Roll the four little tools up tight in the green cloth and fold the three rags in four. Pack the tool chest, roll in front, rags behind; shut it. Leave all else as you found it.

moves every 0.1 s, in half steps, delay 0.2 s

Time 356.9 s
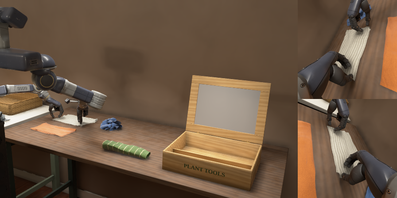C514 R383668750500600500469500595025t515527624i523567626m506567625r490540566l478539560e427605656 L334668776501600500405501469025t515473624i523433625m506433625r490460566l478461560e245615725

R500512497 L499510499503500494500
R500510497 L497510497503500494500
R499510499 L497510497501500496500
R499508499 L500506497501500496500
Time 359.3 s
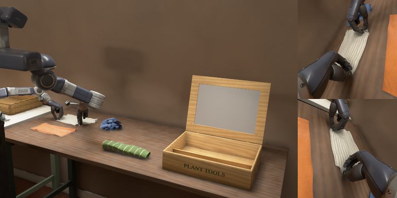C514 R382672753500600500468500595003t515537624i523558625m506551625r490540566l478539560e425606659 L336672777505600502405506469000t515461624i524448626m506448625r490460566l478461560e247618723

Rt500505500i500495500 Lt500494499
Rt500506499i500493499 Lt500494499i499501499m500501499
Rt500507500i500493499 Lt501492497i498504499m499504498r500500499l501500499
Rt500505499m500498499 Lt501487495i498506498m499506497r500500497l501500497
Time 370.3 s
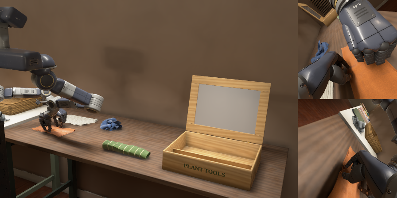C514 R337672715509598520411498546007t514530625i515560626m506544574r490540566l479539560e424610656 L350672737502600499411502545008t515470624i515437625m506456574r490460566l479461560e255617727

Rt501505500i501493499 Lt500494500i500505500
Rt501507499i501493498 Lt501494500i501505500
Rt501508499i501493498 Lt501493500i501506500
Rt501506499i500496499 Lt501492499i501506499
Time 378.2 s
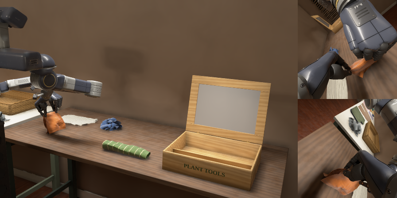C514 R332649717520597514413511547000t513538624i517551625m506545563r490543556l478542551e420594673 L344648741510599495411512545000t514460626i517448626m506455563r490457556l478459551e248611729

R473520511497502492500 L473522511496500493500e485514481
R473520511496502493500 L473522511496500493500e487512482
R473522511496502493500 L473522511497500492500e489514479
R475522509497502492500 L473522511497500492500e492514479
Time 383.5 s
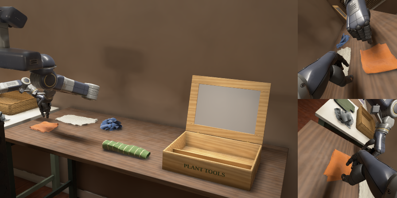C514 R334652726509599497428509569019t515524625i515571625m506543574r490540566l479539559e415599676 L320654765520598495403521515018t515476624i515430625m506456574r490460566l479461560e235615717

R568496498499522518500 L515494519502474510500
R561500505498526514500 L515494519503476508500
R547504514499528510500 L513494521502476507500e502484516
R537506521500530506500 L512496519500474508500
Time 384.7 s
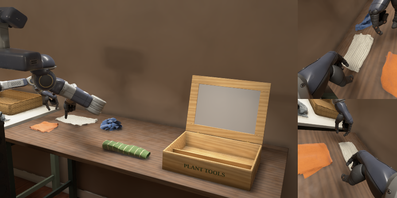C514 R363654736485599499479497598019t515524625i515571625m506543574r490540566l479539559e427611650 L328654776509600499409508460018t515476624i515430625m506456574r490460566l479461560e237611722

R528508526500532503500 L511506502494474500500e510500507
R528508526500530506500 L511508505494474500500e511504505
R528508526500530506500 L511508505493472499500
R529508527500532503500 L510508507493472499500
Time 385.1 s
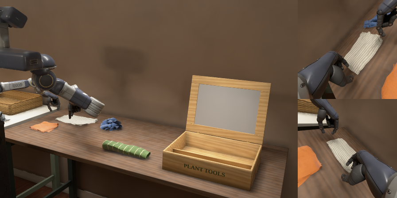C514 R370656743481598503506498600019t515524625i515571625m506543574r490540566l479539559e424614650 L331656778511599495420506440018t515476624i515430625m506456574r490460566l479461560e239613722

R529510527500532503500 L510508504493474499500
R529508525500530503500 L510508504494474500500
R526506522500528503500 L509506503496476499500
R520506519502524504500 L509504503496480499500
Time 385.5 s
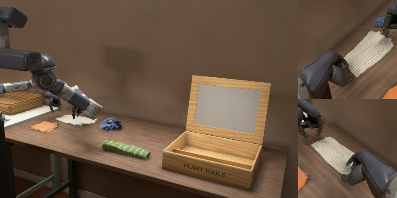C514 R376658749479598508529499596019t515524625i515571625m506543574r490540566l479539559e421617652 L333658779513599492434502425018t515476624i515430625m506456574r490460566l479461560e242615723

R516504515500518503500 L507504501496486499500
R513502509500512503500 L504502501497490500500
R507500504500506500500e502494507 L501500499500494500500
hold
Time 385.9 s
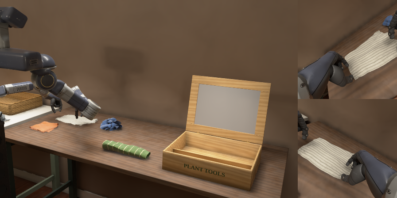C514 R381660754478597511544500590019t515524625i515571625m506543574r490540566l479539559e418618654 L335660780515598490445500417018t515476624i515430625m506456574r490460566l479461560e245617723

hold
hold
R500504497501504501500 L501504499
R501510499501508501500 L501510499500498500500
R503516497501512501500 L501516499500496500500
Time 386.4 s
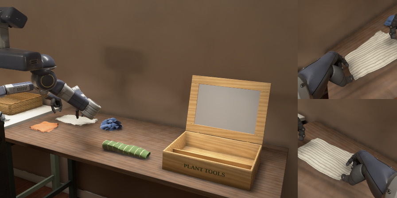C514 R381660754479597511546500589019t515524625i515571625m506543574r490540566l479539559e418618655 L335660780515598491446500416018t515476624i515430625m506456574r490460566l479461560e245617723

R503520497503514500500 L503520500500494500500e504504498
R504524498503516500500 L503524500501494499500
R506526497501518501500 L501524501503494500500
R506526497501520501500 L503526500503494500500
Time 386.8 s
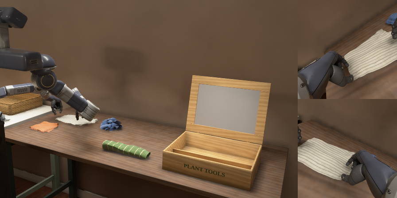C514 R382663754479597514552499586019t515524625i515571625m506543574r490540566l479539559e416620654 L336663780515598491448500415018t515476624i515430625m506456574r490460566l479461560e246618722

R503526497501518501500 L503526500500494500500
R503524497501516501500 L503524500500494500500
R504518498503514500500 L503520500501496499500
R503514497503512500500 L501514499503496500500
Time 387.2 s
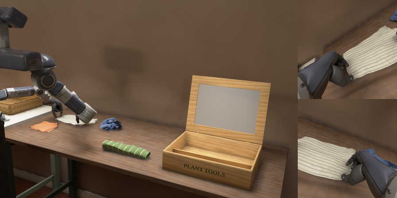C514 R383668754480596518563499578019t515524625i515571625m506543574r490540566l479539559e413624654 L336668781516598493452501412018t515476624i515430625m506456574r490460566l479461560e248621720

R503510497500508500500 L501508499
R500504497500504500500 L501504499
hold
R501504499
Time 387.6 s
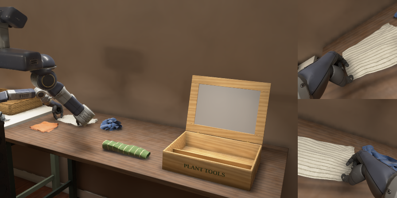C514 R383672754481596521570498571019t515524625i515571625m506543574r490540566l479539559e410626654 L337672781516598494455502411018t515476624i515430625m506456574r490460566l479461560e249623719

Re504494504
hold
hold
Rt500504500i500496500 Lt501496500i500504500
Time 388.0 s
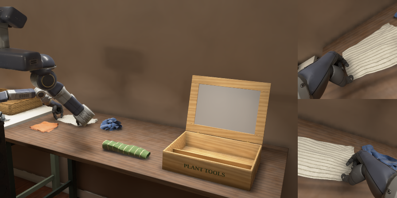C514 R383672754481596521571498571018t515524625i515571625m506543574r490540566l479539559e410626654 L337672781516598494455502411018t515477624i515430625m506456574r490460566l479461560e249623719

Rt500505500i500495500 Li500505500
Lt500496500i500505500
Rt500506500i500495500 Lt500496500i500505500
Rt499506500i500495500 Li500505500
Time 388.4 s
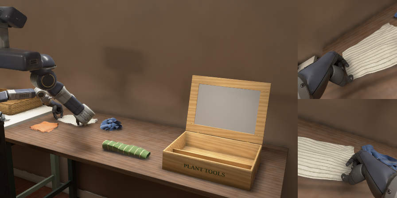C514 R383672754481596521571498570017t515524625i515569625m506543574r490540566l479539559e411625654 L337672781516598494455502411016t515476624i515432626m506456574r490460566l479461560e249623719

Ri500495500 Lt499496500i500506500
Rt499506499i500495500 Lt499496500i500506500
Rt499507499i501495500 Li501506500
Ri501495500 Lt500496500i501507500
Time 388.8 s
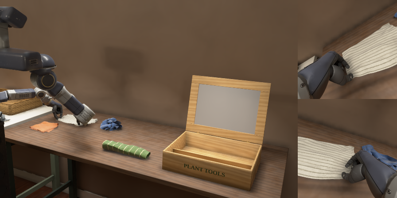C514 R383672754481596521571498570008t516530625i515562625m506544574r490540566l479539559e411625654 L337672781516598494455502411009t516472624i515438626m506456575r490460566l479461560e249623719

Rt499504500i501495500 Lt500496500i501507500
Rt499504500i500495500 Lt500496500i501507499
Rt499504500i500494500 Lt499495500i501508498
Rt499505500i501494499
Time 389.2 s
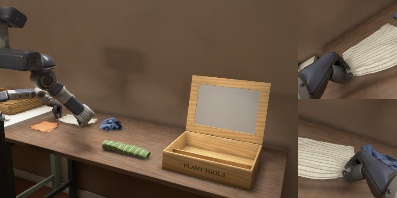C514 R383672754482596521571498570000t516536624i516556626m506544574r490540566l479539559e411625654 L337672782516598494455502411002t516467624i516445626m506456575r490460566l479461560e249623719

Rt499505500i501494498 Lt499495500
Rt499503499i501497499 Lt500494498i501507498m500500499r500500499
Rt499509497i501491497m500500499r500500499 Lt501487496i503514495m500500497r500500497l500500498
Rt500517494i503484494m500500497r500500497l500500497 Lt501482493i504520491
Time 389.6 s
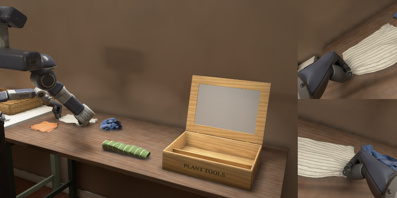C514 R383672754482596521571498570000t516538625i517552626m506544574r490540566l479539559e411625654 L337672781516598494455502411000t516465625i517448626m506456575r490460566l479461560e249623719

Rt501522492i504480491 Lm500500497r500500497l501500497
Rm500500497r500500497 Lm500500497r500500497
Rm500500497r500500497l501500498 Lm500500497r500500497l501499497
Rm500500497r500500497l501501498 Lm500500497r500500497
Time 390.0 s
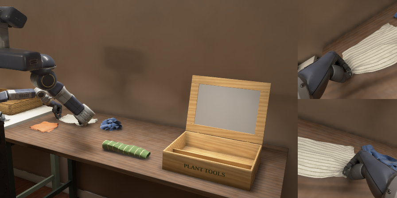C514 R383672754482596521571498570000t516538625i517551626m506544572r490540563l479540557e411625654 L337672781516598494455502411000t515464624i517449625m506456571r490460563l479461557e249623719

Rm500500497r500500497l501501498 Lm500500497r500500497l500500498
Rm500500497r500500497l500500498 Lm500500497l500500498
Rm500500497l500500498 Lm500500497r500499497l500500498
Rm500500497r500501497l500500498 Lm500500497l500499498
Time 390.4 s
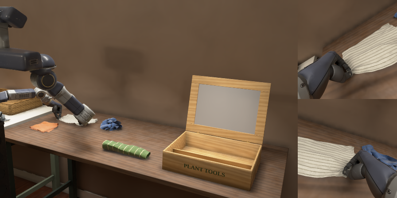C514 R383672754482596521571498570000t516538625i517551626m506544568r490540560l479540554e411625654 L337672781516598494455502411000t515464624i517449625m506456567r490460559l479460554e249623719

Rm500500497l500501498
Lm500499498r499499499l500499499
Rm500501498r499501499
Rl500501499 Lr499499499l500499499
Rr499502499 Lr500499499
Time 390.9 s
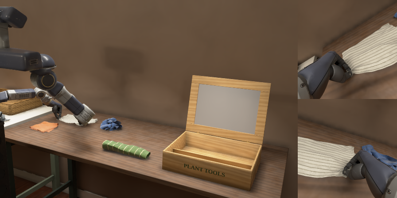C514 R383672754482596521571498570000t516538625i517551626m506544564r490541557l479541551e411625654 L337672781516598494455502411000t515464624i517449625m506455563r490458557l479459552e249623719

hold
hold
Lr500499500
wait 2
R501498501 L500498500
R503494503 L501492501
R504486504t500518493i503482492 L502484504
R503478503 L503476503
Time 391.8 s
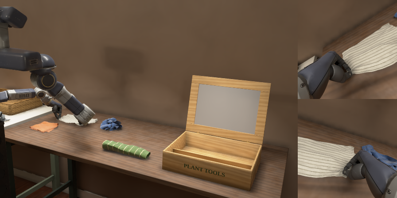C514 R384672755482596521571498570000t516538625i517551626m506545563r490543556l478542551e411625654 L337672782516598494455502411000t515464624i517449625m506455563r490457556l478458551e249623719

R502472504t500519493i503481492 L503472503
R503470506 L503472503e501484517
R506472508i502480491 L503472506
R505474510t500520492i502480491 L503474506
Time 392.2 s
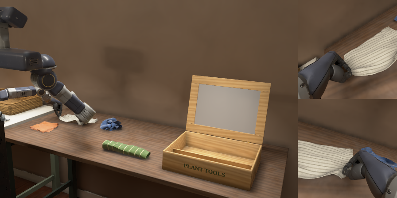C514 R384668756482596521571498570000t517539625i519552626m506545563r490543556l478542551e411624656 L338668783516598494455502411000t515464624i517449625m506455563r490457556l478458551e250622721

R504476507 L503476506
R504478504t501521492i504479491 L503480503
R503484503 L501482501
R501488501 L500488500
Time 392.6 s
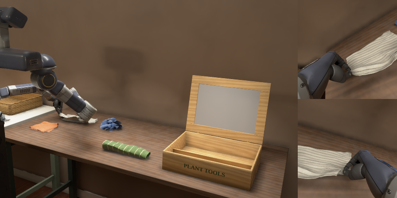C514 R385662758482596521571498571000t517539625i517552626m506545563r490543556l478542551e412622658 L338662784516598494455502411000t515464624i517449625m506455563r490457556l478458551e250619724

L501494499
hold
hold
hold
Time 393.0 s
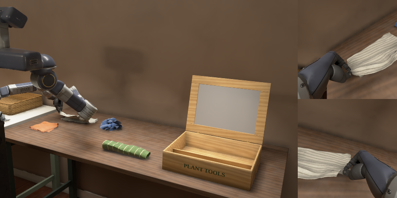C514 R386660759482596521571498571000t516538625i517551626m506545563r490543556l478542551e413621659 L339660785516598494455502411000t515464624i517449625m506455563r490457556l478458551e250618725

hold
R501492501500498500500 L501492501
R506484505500496497500 L503484506501500499500
R509476511501496496500e509480514 L506476511504500498500
R510472515503494494500e510476515 L508470515
R512468519503492494500 L508466518506500500500
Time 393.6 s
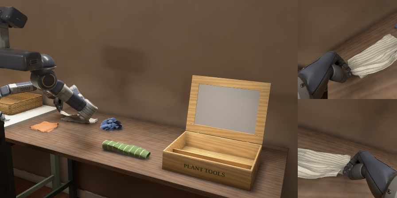C514 R387658760483596521570497572000t516538625i517551626m506545563r490543556l478542551e413620660 L339658786517598494455503411000t515464624i517449625m506455563r490457556l478458551e250617725

R512466519501492493500 L509464517506500500500
R513464518501490493500 L508464518506498500500
R513464518501490493500 L508464518507498498500
R515464519501492493500 L508464518507500498500e506478520
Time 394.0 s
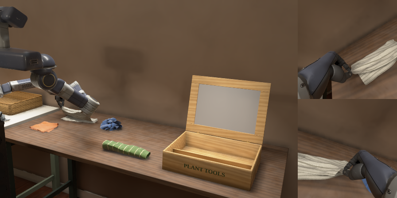C514 R389651764486597521565493576000t516538625i517551626m506545563r490543556l478542551e415615663 L341651790517599498455506411000t515464624i517449625m506455563r490457556l478458551e252614729

R512464519503492494500 L508462518
R513464518503492494500 L509462517504500498500
R513464518501492493500 L509462517507500498500
R512462517503492491500e508470515 L509462517507500498500
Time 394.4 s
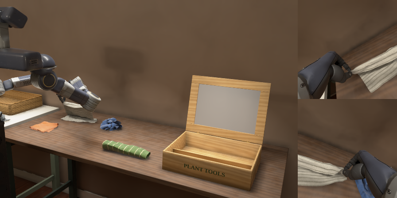C514 R392644769489597521559489580000t516538625i517551626m506545563r490543556l478542551e417610666 L343644795518598502455510411000t515464624i517449625m506455563r490457556l478458551e253609732

R510462515504492493500 L508462515507500498500
R512462517505496494500 L508462515508500497500
R510462515507500496500 L508462515508500497500
R509460514507500496500 L506462514508500497500
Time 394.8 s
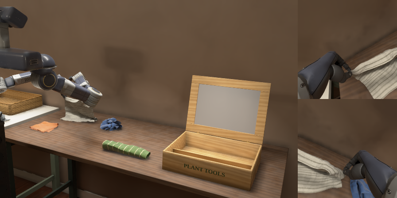C514 R395636773494597522554485583000t514540625i517549625m506545563r490543556l478542551e418605669 L345636799519598507455515412000t515464624i517449625m506455563r490457556l478458551e255606735

R510460512507500496500 L506460514507500496500
R509462511507500496500t501505499i500498500m500500502r500500502l501499502 L507460512507500496500e505482510
R507460512510500495500m500499505r500499504l501498504 L507460512508500497500e502480510
R507460512510500495500t501505499m500499507r500498506l501498505 L507462512510500495500
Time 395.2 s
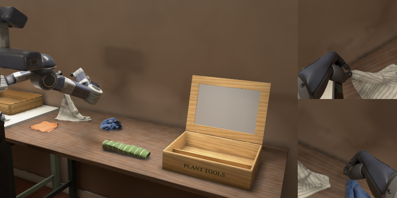C514 R397629777497596526553479582000t514540625i517549625m506545563r490543556l478542551e419601671 L346629803522597512456521413000t515464624i517449625m506455563r490457556l478458551e256603737

R509460511507500496500m500499506l500499504 L507462512510500495500
R510460512507500496500t501504499i500499500m500500504r500499504l500499503e503478508 L507460512507500496500
R507460512508500494500t501503499i500501500m500500503l500500502e503478508 L506460514507500496500
R507460512508500494500t501505498i500498499r500500502l501500502e500480508 L505460513508500497500
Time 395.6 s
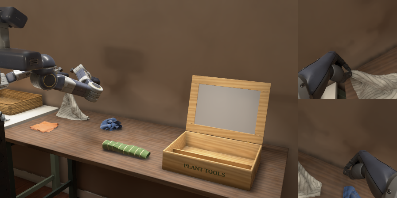C514 R399620780500595532553473581000t514539625i517550625m506544569r490541562l479540556e419598672 L348620806525595518457528414000t515464624i517449625m506455563r490457556l478458551e257600738

R507462512507500496500t501506498i501495498m499500500r501500500l501500500 L506462511508500497500
R507464510507500496500m500500498r500500498l500500499 L506466511507500496500
R507470507507500496500m500500497l500500498 L506470508507500496500
R506476505r500501498l500501498 L504476507
